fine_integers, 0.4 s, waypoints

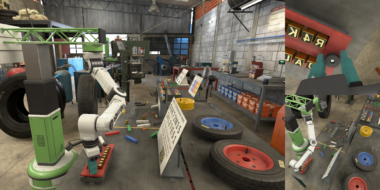R 493 -584 69, 0 0 -100, 57 -82 0, 31. Base. Camera 749 -1230 588, -5 97 -25, 100 5 1
49288,-58449,6929,-29961,-9381,-23,3124,0,0,0

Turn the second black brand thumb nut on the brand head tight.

49211,-58429,6801,-27232,-15591,1,24,5,3,0
